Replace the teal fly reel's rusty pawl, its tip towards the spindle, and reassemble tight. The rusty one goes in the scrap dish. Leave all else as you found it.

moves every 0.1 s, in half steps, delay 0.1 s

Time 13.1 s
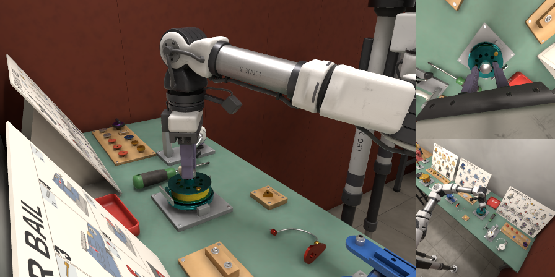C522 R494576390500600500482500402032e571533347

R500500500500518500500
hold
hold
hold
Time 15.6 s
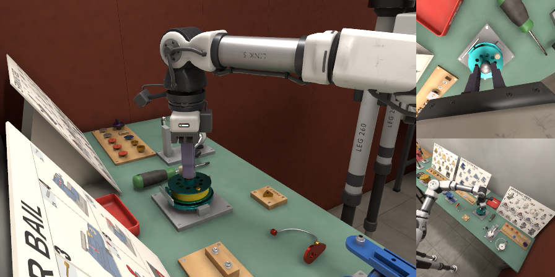C522 R494576390500600500492500600024e574520349

R500500500500386500500e498508498
R500498500500386500500
R500500500502386502500e500504498
R500500500502386502500e500504498
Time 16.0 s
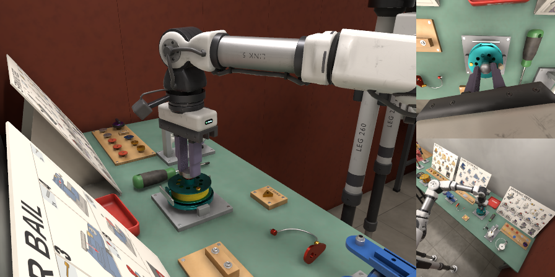C522 R494576390500600500422500563024e574519350

R500498500502386500500
R500500500500386500500e500500500
R500500500500386500500e498504500
R498498500500392500510
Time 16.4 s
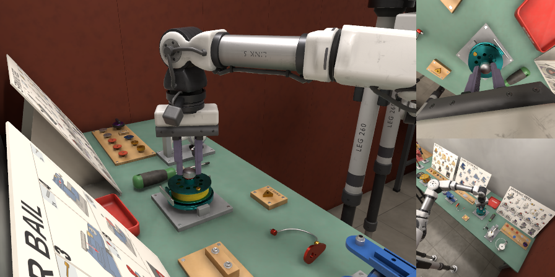C522 R494576390500600500401500485024e575519349

R498500500500422500508
hold
R500500500500528500500
R500500500500582500500
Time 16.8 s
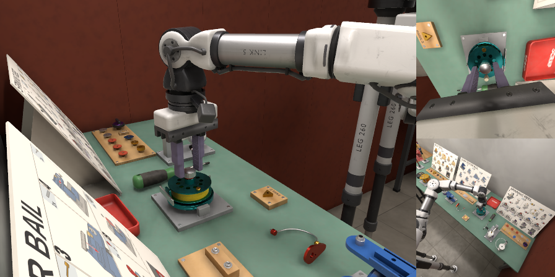C522 R494576390500600500423500436032e575517350

R500500500500608500500
R500500500500612500500e495532490
R500500500500614500500
R500500500498614500500
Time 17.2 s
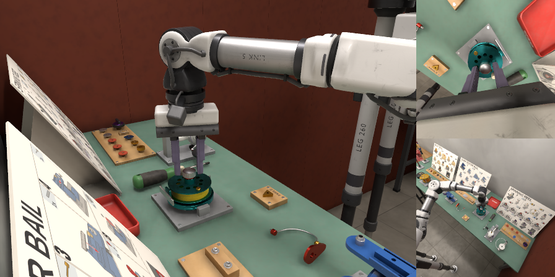C522 R494575390500600500400500498032e574522349

R500500500498614500500
R502500500498614500500
R500500500500612500500
R500500500500612500500
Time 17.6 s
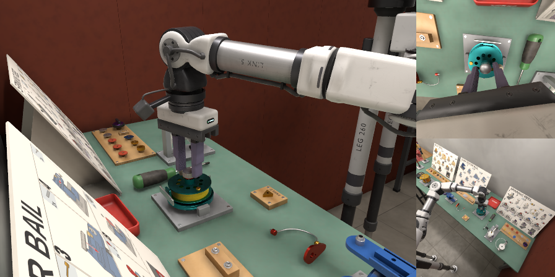C522 R494575390500600500438500579032e573527347

R500502500500614500500
R500500500498614500500e494524497
R500500500498614500500
R500500500500614500500
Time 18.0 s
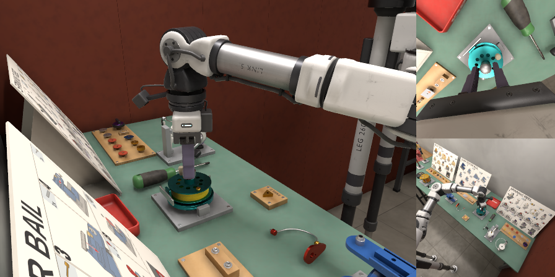C522 R494575390500600500505500600032e572531347

R500502500500612500500
R500500500498612500500e500492502
R500500502498614500500
R500498500498614500500
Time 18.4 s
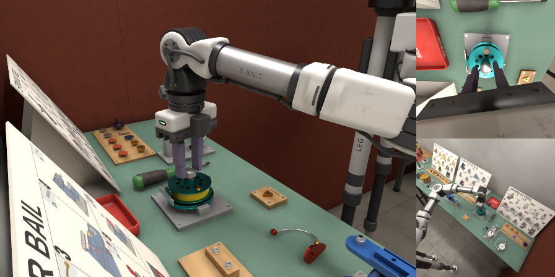C522 R494575390500600500583500556032e572532347

R500502500500614498500
R500500500500614498500e500502500
R500500500500614500500e502484502
R500500500498612500500
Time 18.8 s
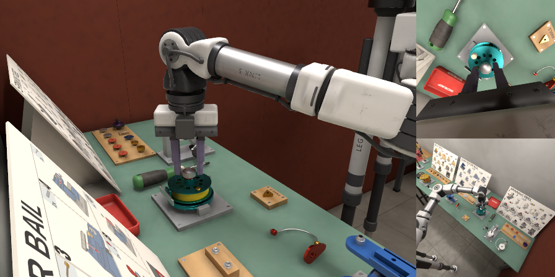C522 R494576390500600500599500488032e571534347

R500500500498612500500
R500500500500614500500
R500500500500614500500e498506500
R500500500498614500500e506482501
